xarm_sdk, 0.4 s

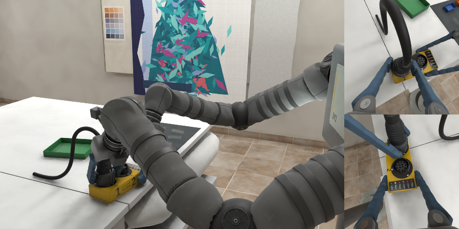R 646 -35 23, 24 57 -79, 92 -39 0, 74. L 692 48 63, 40 -45 -80, -75 -66 0, 53. Camera 379 835 487, 15 -94 -30, -99 -16 -1
right.set_servo_cartesian([646.3, -34.8, 23.4, 179.9, -38.1, 66.9])
right.set_gripper_position(510)
left.set_servo_cartesian([692.2, 48.3, 62.7, -179.9, -36.7, -48.8])
left.set_gripper_position(364)

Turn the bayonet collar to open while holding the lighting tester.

right.set_servo_cartesian([646.7, -34.8, 23.3, 179.9, -37.9, 66.8])
right.set_gripper_position(443)
left.set_servo_cartesian([692.4, 48.6, 62.7, -180.1, -37.2, -28.5])
left.set_gripper_position(297)
